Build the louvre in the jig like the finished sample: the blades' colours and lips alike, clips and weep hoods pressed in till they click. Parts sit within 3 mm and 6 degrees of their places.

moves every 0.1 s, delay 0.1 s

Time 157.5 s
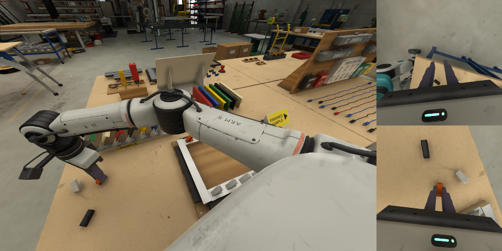C543 R419617302500600500406500534016e494543308 L384583245500600500426500567029e381525170 E466543

R502470501500501500500
R509456505500504500500
R519452509500508500500
R533461517499511499500
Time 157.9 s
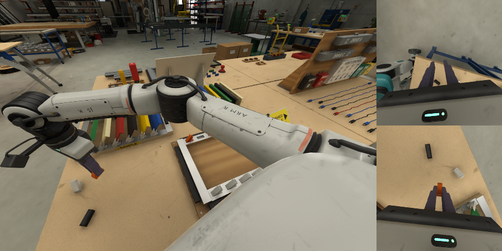C543 R422603303499600501407499537016e496537310 L384583245500600500426500567029e381525170 E466543

R546476523499513499500
R554490527499514499500
R557497528499514499500
R557500528499514499500
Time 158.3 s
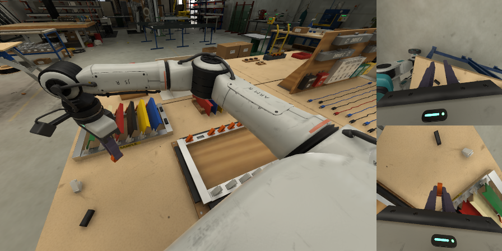C543 R442594313499600500416499555015e513530325 L384583245500600500426500567029e381525170 E466543

R556501528500514499500e555498521
R556502528500514499500e556498516
R557501528499514499500e556500511
R557502528499514499500e555501506
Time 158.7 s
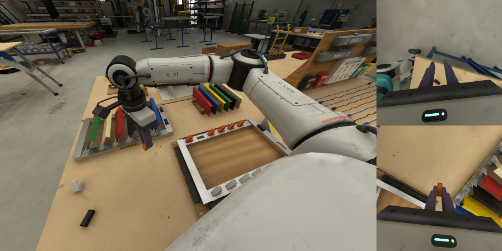C543 R466595326498600500430499571015e538531335 L384583245500600500426500567029e381526170 E466543

R557501528499514499500
R557500528500514499500
R556501528500514499500
R556503527500514499500
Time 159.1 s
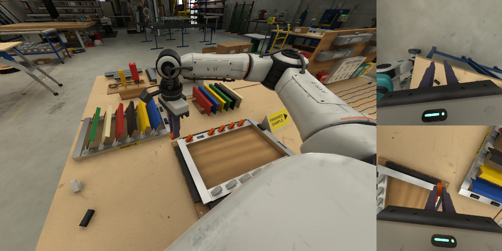C543 R491594338499600500446499584015e564531336 L384582245500600500426500567029e381525170 E466543

R554506526500513499500
R547516523500510499500
R537526518500506499500
R521528511
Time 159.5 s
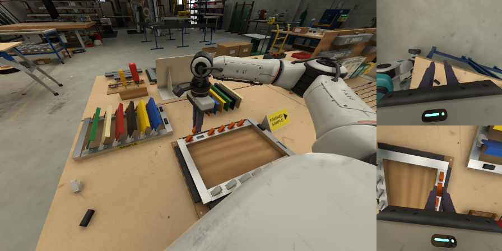C543 R513599349499600500461500592015e584534330 L384582245500600500426500567029e381525170 E466543

R507523504
R501513501
R499504500500500500500
hold
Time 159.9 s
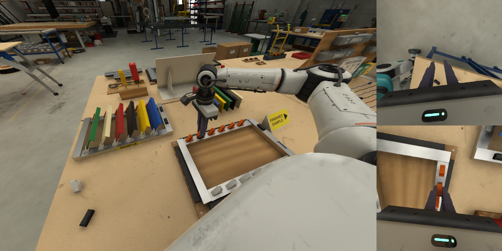C543 R516607351500600500462500593015e588537329 L384582245500600500426500567029e381525170 E466543

hold
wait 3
R500502499499502499500
R500504499498504499500e496498503
R501506500499503499500e498499502
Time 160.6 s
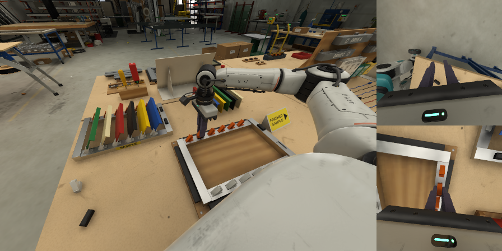C543 R516608350500600499464501593015e588537329 L384583245500600500426500567029e381525170 E466543

R501506501
R501506500
R500506500
R500509500
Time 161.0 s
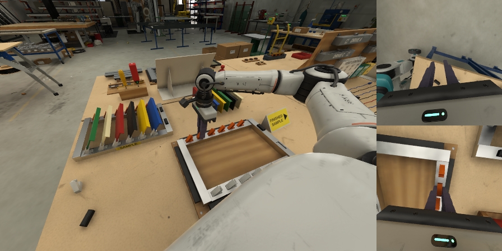C543 R516611351501600499466502594015e587538329 L384583245500600500426500567029e381525170 E466543

R500510500
R500510500
R500513500
hold
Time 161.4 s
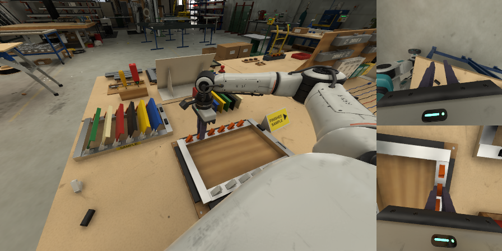C543 R516612351501600499466501594015e587539330 L384583245500600500426500567029e381525171 E466543

hold
R500507500
R500501500
R500498500
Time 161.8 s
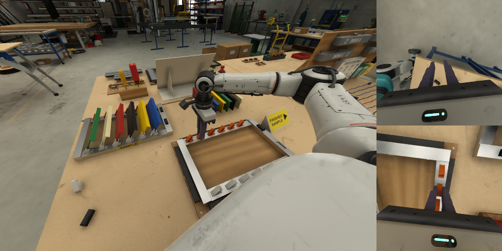C543 R516612351501600499466502594015e587539330 L384583245500600500426500567029e381525171 E466543

R500497500
R500496500
hold
hold
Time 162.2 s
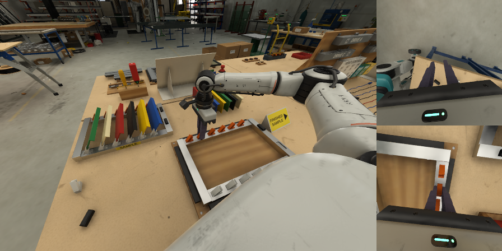C543 R516612351501600499466501594015e587539329 L384583245500600500426500567029e381525170 E466543

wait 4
R500500500
R500502500499500500514
hold
hold
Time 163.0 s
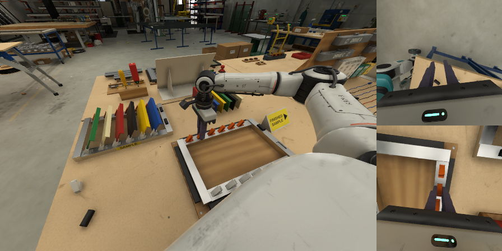C543 R516612351501600499466502594015e587539329 L384583245500600500426500567029e381525170 E466543

hold
hold
hold
hold
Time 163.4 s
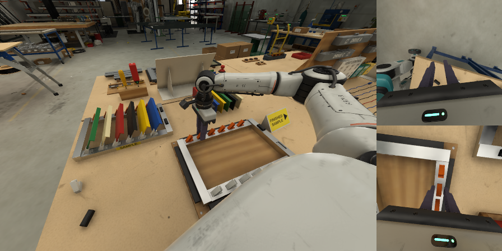C543 R516612351501600498466502594029e587539329 L384583245500600500426500567029e381525170 E466543

hold
R500488500
R498475498
R489468491500498500500
R478470482499496500509e483488507
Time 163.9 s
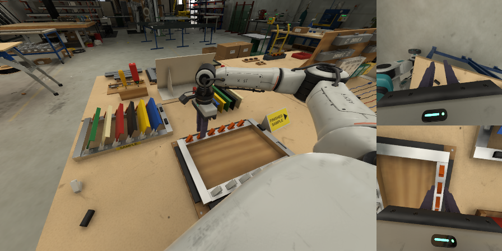C543 R516605350500600498466502594029e587537329 L384583245500600500426500567029e381525170 E466543

R464480471498491500500e471488511
R455491462497486501500
R451497458496482501500
R450500458495481502500
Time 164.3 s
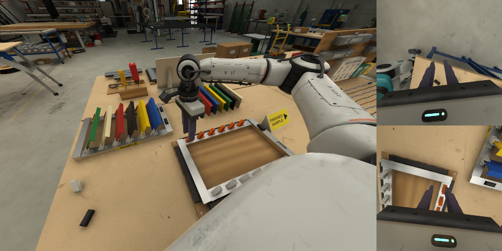C543 R499597336500600495451504587038e576533333 L384583245500600500426500567029e381525170 E466543

R450500458495481503500
R450500458496481503500
R450500458496481503500e449500500
R450500458495481503500e448501496
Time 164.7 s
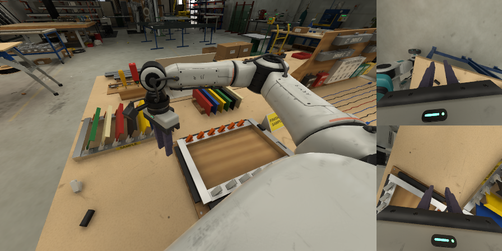C543 R477598317500599489427508568038e554534337 L384583245500600500426500567029e381525170 E466543

R450500459496481504500e448503492
R450500458496481505500e449504488
R450500458496481505500e450505484
R450500459496481505500e449504479
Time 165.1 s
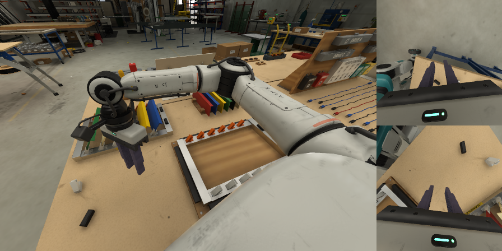C543 R455598299500598482410507544038e531535333 L384583245500600500426500567029e381525170 E466543

R450500459496481505500
R450501459496482506500
R451505460497485505500
R456511464498489504500
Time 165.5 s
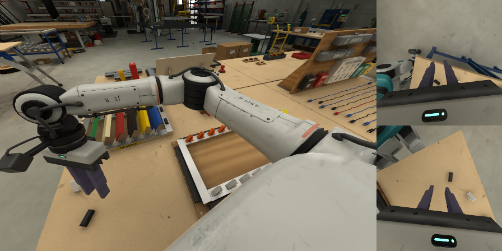C543 R434598280499597476401503516038e508537321 L384583245500600500426500567029e381525170 E466543

R470518476499494503500
R485522490
R495516498500500502500
hold
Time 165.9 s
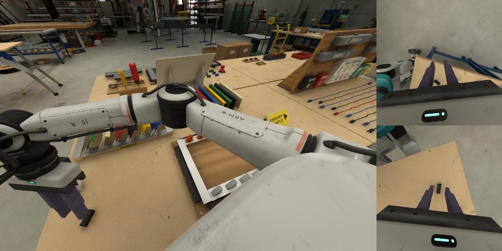C543 R423605271499597474400501508038e496541310 L384583245500600500426500567029e381525170 E466543

hold
hold
hold
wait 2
R500514500
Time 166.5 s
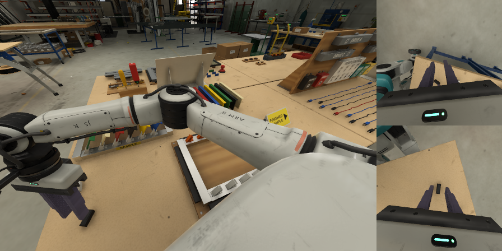C543 R423606271498597474400500508038e496542310 L384583245500600500426500567029e381525170 E466543

R500527500
R500530499
R500525499
R500515500
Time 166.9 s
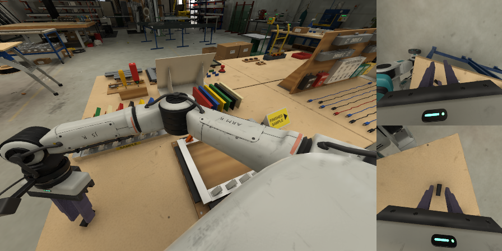C543 R423616271498597474400500508038e496546309 L384583245500600500426500567029e381525170 E466543

hold
hold
R500499500500500500462
hold
hold
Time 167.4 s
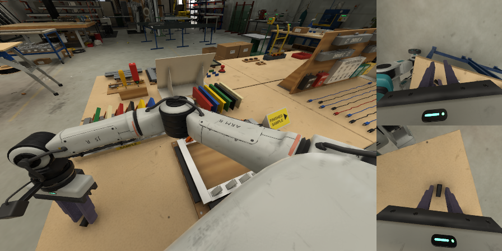C543 R423619271498597474400500508038e496548309 L384583245500600500426500567029e381525170 E466543

hold
hold
hold
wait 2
R500485500
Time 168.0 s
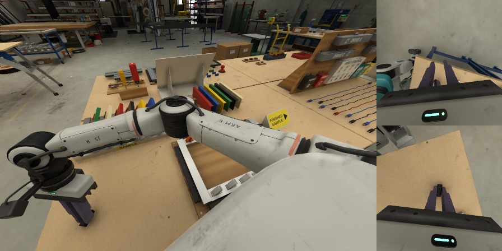C543 R423619271498597474400500508015e496548309 L384583245500600500426500567029e381525170 E466543

R501468501500501500500
R506453506501504499500
R513448513502508498500
R526458525502513497500
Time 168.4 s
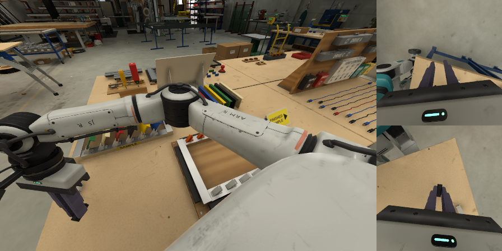C543 R424603273497597476401500513015e497542311 L384583245500600500426500567029e381525170 E466543

R538474536502517495500
R545488543502521495500
R547497545503524495500
R547501545503525495500
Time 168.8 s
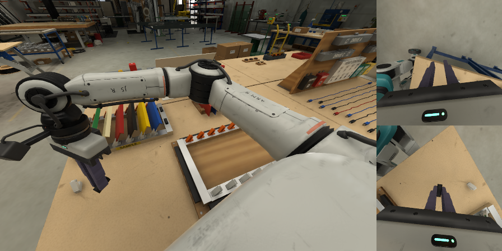C543 R441593289496598480408504540015e512533324 L384583245500600500426500567029e381525170 E466543

R547501545504525495500
R547502546504525495500
R547502546503525496500
R547501545503525497500
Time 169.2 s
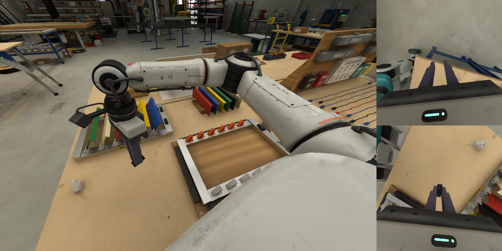C543 R461593309495599488430506572015e534532334 L384583245500600500426500567029e381525170 E466543

R548500545504525498500e551494504
R549500543504525498500
R550500540503525498500
R553500535503525499500
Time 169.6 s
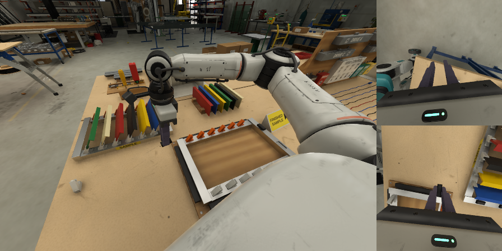C543 R482593328494600495463503593015e558530336 L384582245500600500426500567029e381525170 E466543

R557500529504525499500
R560500524504525500500
R561500520503524500500
R561500517502524500500
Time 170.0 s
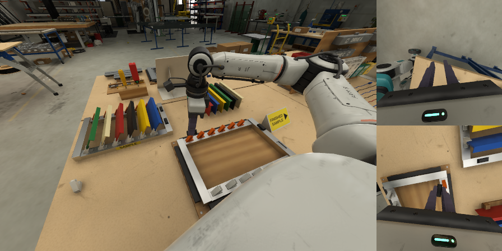C543 R508593340493600502500498600015e583532331 L384582245500600500426500567029e381525170 E466543

R561500517503525501500
R562500517503525502500
R562500515503525502500
R562500511502525502500
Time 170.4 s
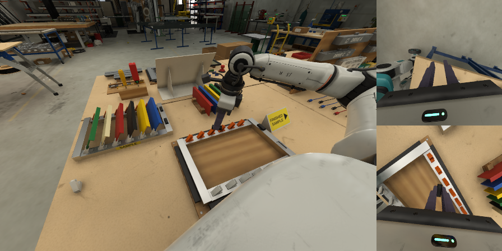C543 R535593348492599509537494593015e607535316 L384582245500600500426500567029e381525170 E466543

R563500507502525503500
R563499500503525503500
R562499492503524504500e528512441
R562500486502524504500e522516439
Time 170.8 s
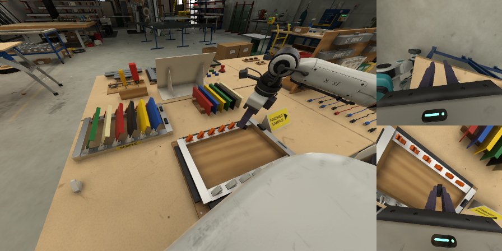C543 R562592349491598517570494571015e623538294 L384582245500600500426500567029e381525170 E466543

R561501483502524504500e516515438
R560501482502520504500e509513440
R559504482501516503500e504512445
R553515484500511502500e500510453
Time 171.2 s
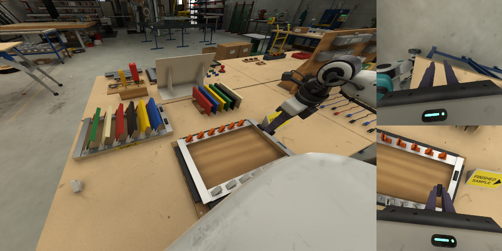C543 R589593342490597523589498545015e631546266 L384583245500600500426500567029e381526170 E466543

R543526486500507501500e497509463
R525527492e497507477
R509524497
R502514500
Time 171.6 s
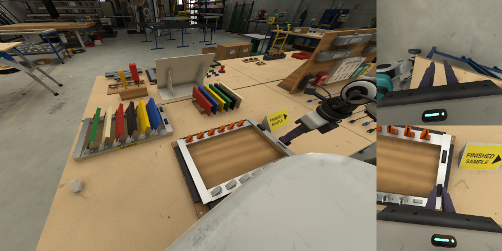C543 R604604338490597524593500537015e630550250 L384583245500600500426500567029e381525170 E466543

hold
R500500500
hold
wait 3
R499503501
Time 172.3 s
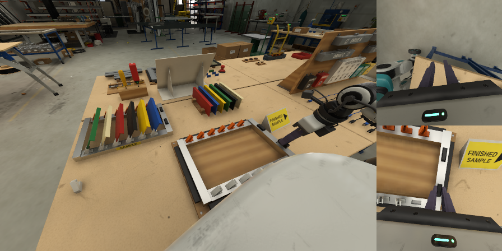C543 R604606338491597524593500537015e630550249 L384583245500600500426500567029e381525170 E466543

R499506502500501501500
R500507501
R501506500
R501506500
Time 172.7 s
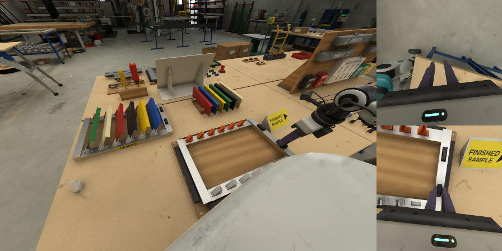C543 R604608338490597524593500536015e630550250 L384583245500600500426500567029e381525170 E466543

R500506500
R500506500
R500506500
R500509500
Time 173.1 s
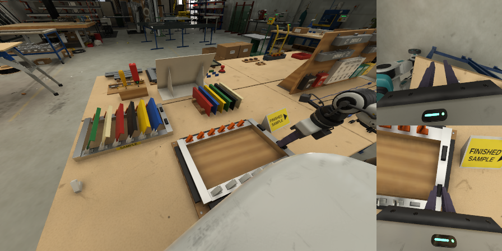C543 R605610338490596525593500536015e630550250 L384583245500600500426500567029e381525171 E466543

R500512500
R500512500
R500511500
R500506500e499505501
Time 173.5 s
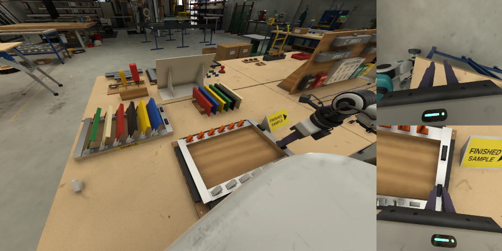C543 R605610339490596525593500536015e631550250 L384583245500600500426500567029e381525171 E466543

R499501500
R499498500
R499496500
hold
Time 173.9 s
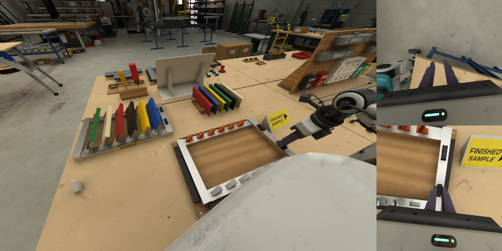C543 R604610338490597524593500536015e630551249 L384583245500600500426500567029e381525170 E466543

hold
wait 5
R500500500
R500502500500500500514
R500502500
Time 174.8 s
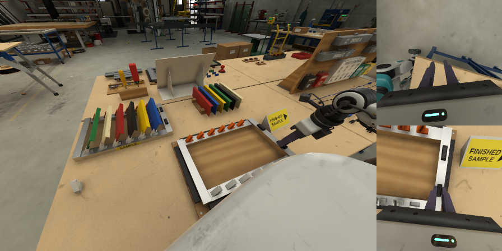C543 R604610338491597524593500536015e630551249 L384583245500600500426500567029e381525170 E466543

hold
hold
R500501500
R500501500
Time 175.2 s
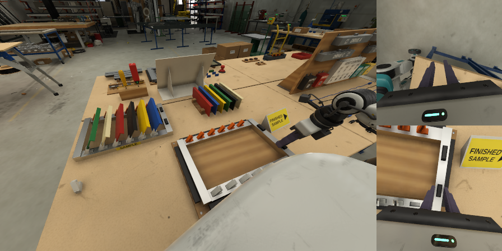C543 R604610338491597524593500536029e630551249 L384583245500600500426500567029e381525170 E466543

hold
hold
R500487500
R496473501
R481468506e503494517
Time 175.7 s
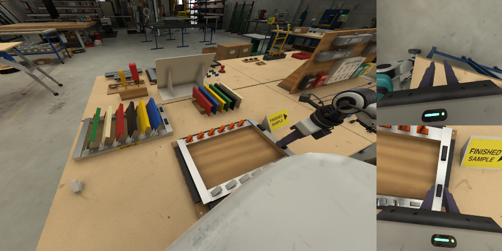C543 R604608338491597524593500536029e630550249 L384583245500600500426500567029e381525170 E466543

R465470512499499501513e503495532
R453480516498499501500e501493545
R445492518497499502500e499489550
R442498519497499502500e494488555
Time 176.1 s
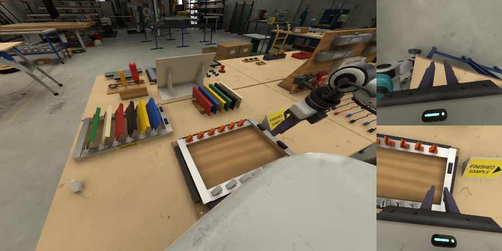C543 R591595343490597523593501537035e631547262 L384583245500600500426500567029e381525170 E466543

R442500519497499502500e490488555
R442500518497499503500e485489554
R441500515496499503500e480488554
R439499511497499503500e476489550
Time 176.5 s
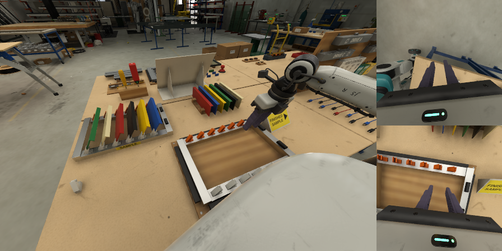C543 R565595350487598518592506538042e627542286 L384583245500600500426500567029e381525170 E466543

R439500506497498503500
R439500501497498503500
R439500496497499503500
R439499494497499503500
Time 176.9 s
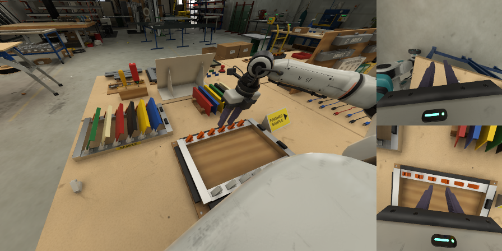C543 R538595353483598512591511540042e614537308 L384583245500600500426500567029e381525170 E466543

R439499493497499503500
R439500492496499503500e460492531
R439500492496498503500e457491528
R439499491497498503500e453492525
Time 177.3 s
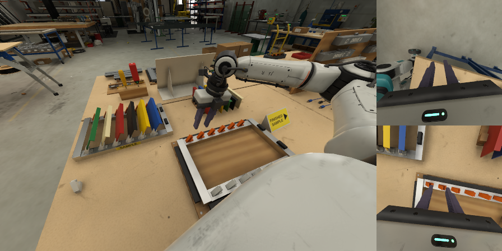C543 R511595350480598506590516540042e597533324 L384583245500600500426500567029e381525170 E466543

R440500489497499503500e452495521
R441500484497499503500e455496516
R442499480497499504500
R444499476497499503500
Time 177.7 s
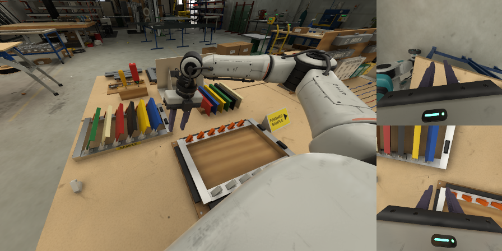C543 R485595345476597500589522541042e575530333 L384583245500600500426500567029e381525170 E466543

R446500472496499503500
R446499469496499503500
R447499468497499504500
R447500468497499503500
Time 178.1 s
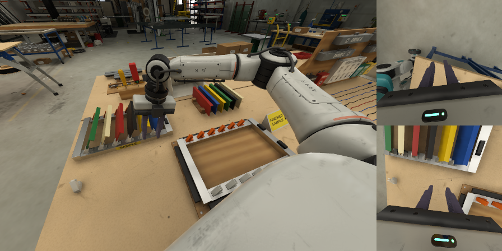C543 R461594333473596494587527541042e554530336 L384582245500600500426500567029e381525170 E466543

R447499469497499503500
R447499468497498503500e453500490
R448500468497498503500e455501487
R448500469497499503500e454504483
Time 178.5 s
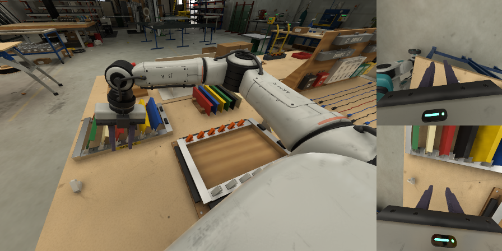C543 R437594318470595488585532541042e533531333 L384583245500600500426500567029e381525170 E466543

R447501469497500503500e452504478
R449506470
R453512474500500502500
R466518482
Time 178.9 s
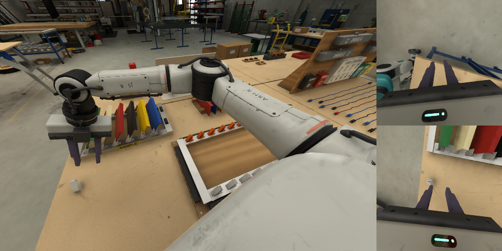C543 R415595304467593484584536540042e511532323 L384582245500600500426500567029e381525170 E466543

R480520491
R492513497500500501500
R498504500
R500500501
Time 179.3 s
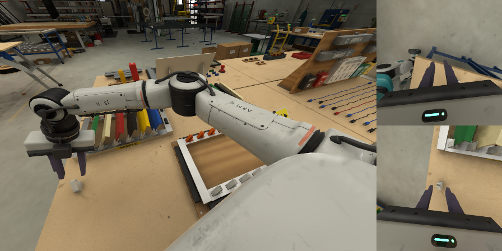C543 R404602298467593484584537540042e502537316 L384582245500600500426500567029e381525170 E466543

hold
hold
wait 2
R498510497
R495519493
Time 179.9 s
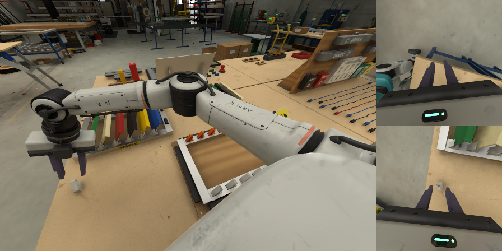C543 R404602299466593484583538540042e502537316 L384582245500600500426500567029e381525170 E466543

R493524492500499500500
R492523493
R493522495
R494517496
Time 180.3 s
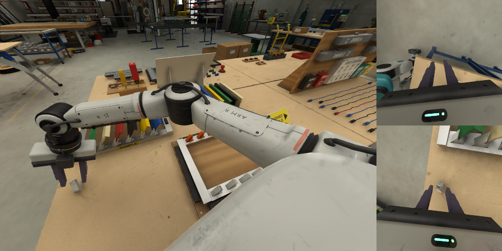C543 R402612296467593483583537541042e499542313 L384582245500600500426500567029e381525170 E466543

R497510498
hold
hold
R500500501500500500460
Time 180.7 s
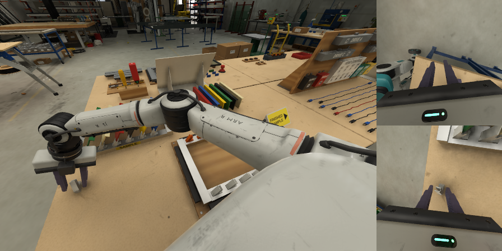C543 R400617294466593483583538541042e497545311 L384582245500600500426500567029e381525170 E466543

R499500501500500500460
R500500500500500500460
R500500499500500500460
hold
